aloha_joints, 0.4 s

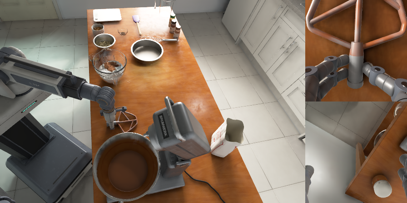R joints -3 103 229 0 -103 -76, 681 -134 183, 0 0 -100, 19 98 0, 126, tips 0 -75 146, 12 74 147, -12 74 147. L joints 17 88 46 0 -88 118, 497 309 18, 0 0 -100, 71 -70 0, 17, tips 0 17 145, 12 -17 146, -12 -17 146. Torso joints 672. Camera 857 20 906, -24 50 -83, 84 54 8
[0.304, 1.533, 0.046, 0.003, -1.529, 2.062, 0.13, 0.000, 0.017, 0.145, 0.012, -0.017, 0.146, -0.012, -0.017, 0.146, -0.056, 1.798, 0.229, 0.001, -1.801, -1.321, 1.00, 0.000, -0.075, 0.146, 0.012, 0.074, 0.147, -0.012, 0.074, 0.147, 0.672]

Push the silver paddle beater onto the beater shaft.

[0.303, 1.546, 0.046, 0.003, -1.543, 2.064, 0.00, 0.000, -0.010, 0.130, 0.012, 0.004, 0.137, -0.012, 0.006, 0.136, -0.056, 1.798, 0.229, 0.001, -1.801, -1.321, 1.00, 0.000, -0.075, 0.146, 0.012, 0.074, 0.147, -0.012, 0.074, 0.147, 0.672]
